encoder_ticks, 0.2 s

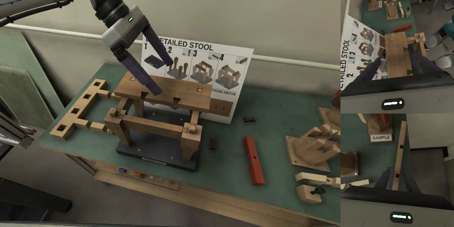R joints 95 116 -108 90 -93 52 1, 290 -716 94, 38 -18 -91, -43 -90 0, 48. L joints 101 33 -94 80 -52 73 -58, 503 36 276, -12 -57 -81, -98 21 0, 122. Torso joints 371. Base. Head 2 52. Camera 145 2 553, 62 2 -79, 3 -100 0
3133,3362,817,3074,991,2636,2056,48,3194,2418,981,2963,1455,2878,1390,122,371,0,0,2048,2070,2638

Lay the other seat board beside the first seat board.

3131,3353,781,3065,994,2597,2058,48,3215,2410,992,2947,1468,2904,1399,122,371,0,0,2048,2070,2638
